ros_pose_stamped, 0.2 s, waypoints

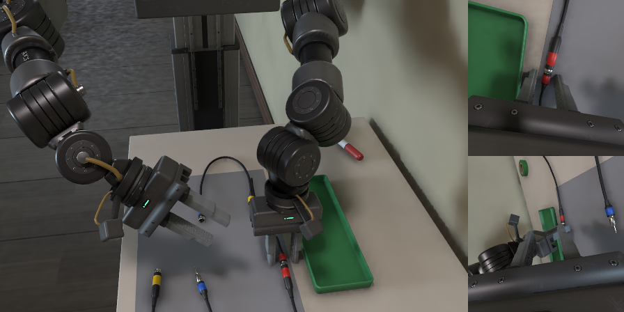R 742 -56 143, 25 80 -54, 0 -56 -83, 38. L 708 66 14, 12 0 -99, 0 -100 0, 30. Camera 1175 -84 634, -77 11 -63, 14 99 0
right_pose: {position: {x: 0.7417, y: -0.0558, z: 0.1429}, orientation: {x: -0.877, y: 0.061, z: -0.109, w: 0.465}}
right_gripper: {position: 0.0380}
left_pose: {position: {x: 0.7084, y: 0.0664, z: 0.0136}, orientation: {x: -0.998, y: 0.002, z: -0.059, w: 0.000}}
left_gripper: {position: 0.0298}

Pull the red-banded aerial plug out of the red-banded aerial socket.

right_pose: {position: {x: 0.7416, y: -0.0560, z: 0.1429}, orientation: {x: -0.877, y: 0.061, z: -0.109, w: 0.465}}
left_pose: {position: {x: 0.7086, y: 0.0664, z: 0.0133}, orientation: {x: -0.998, y: 0.002, z: -0.059, w: 0.000}}
left_gripper: {position: 0.0000}
